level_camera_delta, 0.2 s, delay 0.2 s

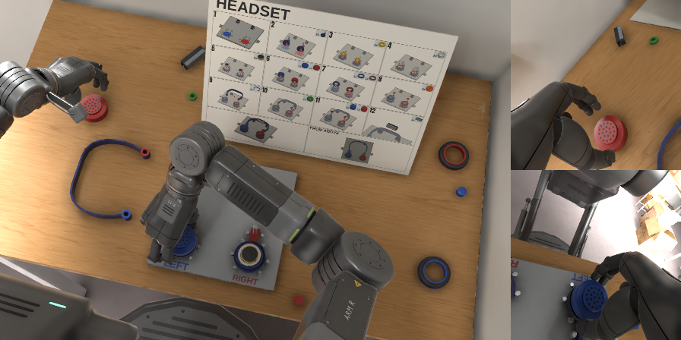R -127 1038 264, 0 100 0, -56 0 -83, 60, tips 15 9 124, 24 84 125, 6 84 125, -10 40 66, -22 39 59. L -318 1035 545, 0 100 0, -46 0 -89, 61, tips 15 -9 125, 24 -85 126, 6 -84 126, -10 -40 66, -21 -39 60. Base. Camera 1083, 1 93 36, 100 -1 0

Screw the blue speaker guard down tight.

R500500500501519500489t500502500i500496500m500491500r500500500l500500499 L500500500500500500501t500500500i500500500m500500500r500500500l500500500
